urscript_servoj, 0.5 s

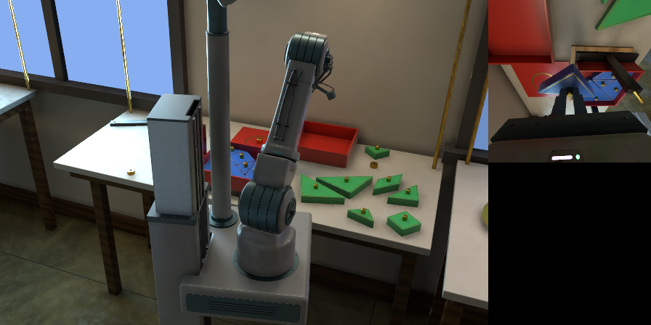R joints -73 36 10 81 19 64 -100, 74 585 183, -39 5 -92, -12 -99 0, 13. Torso joints 419. Base. Camera 145 -1023 939, -12 86 -50, 99 14 0
servoj([-1.2804, 0.6323, 0.1818, 1.4191, 0.3268, 1.1244, -1.7390])
rq_move(225)
set_torso([0.419])
set_base([0.000, 0.000, 0.0000])

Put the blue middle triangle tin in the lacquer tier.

servoj([-1.3449, 0.7142, 0.3407, 1.4158, 0.0896, 1.2945, -2.2788])
rq_move(255)
set_base([0.000, 0.000, -0.0002])
